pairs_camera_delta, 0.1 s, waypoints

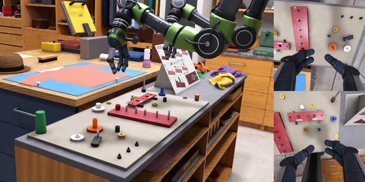R 156 -173 1495, -2 95 31, 47 -27 84, 26, tips 0 -22 146, 12 21 147, -12 21 147. L -72 -85 1175, -2 95 31, -49 26 -83, 25, tips 0 22 145, 12 -21 146, -12 -21 146. Base. Camera 480, 5 -96 -27

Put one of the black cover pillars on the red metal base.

R: position x=+0 y=+0 z=-2 rotation rx=+0.5 ry=-0.6 rz=-0.2 grip=+1 thumb thumb_x=+0 thumb_y=+0 thumb_z=+0 index index_x=+0 index_y=+0 index_z=+0 middle middle_x=+0 middle_y=+0 middle_z=+1 | L: position x=+0 y=+0 z=-1 rotation rx=+0.2 ry=+0.0 rz=+0.0 grip=+1 thumb thumb_x=+0 thumb_y=+0 thumb_z=+0 index index_x=+0 index_y=+0 index_z=+0 middle middle_x=+0 middle_y=+0 middle_z=+0 | base forward=+10 left=-14 turn_left=-0.1
